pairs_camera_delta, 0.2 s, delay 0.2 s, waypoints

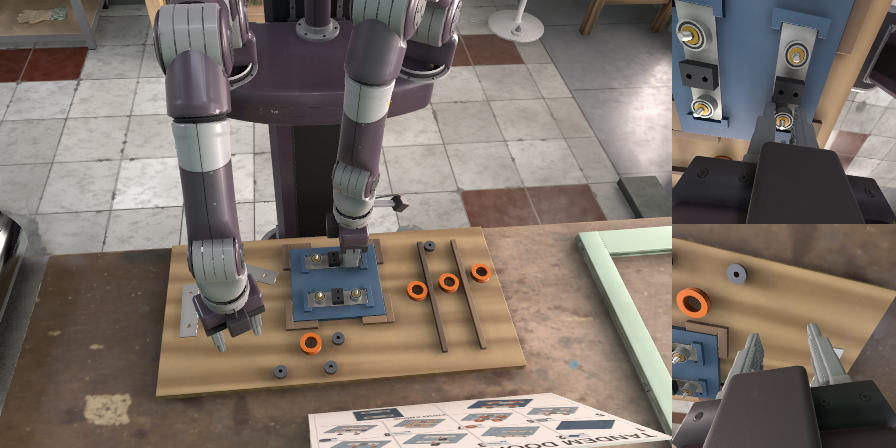R -164 182 884, -2 62 79, -88 36 -31, 52. L 27 61 1036, -2 62 79, -9 -78 61, 20. Base. Camera 899, 3 -62 -79

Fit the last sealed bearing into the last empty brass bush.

R: position x=+0 y=+0 z=+0 | L: position x=+0 y=-1 z=+1 rotation rx=+0.4 ry=+0.0 rz=+0.0 grip=+10 | base forward=+0 left=+0 turn_left=+0.0
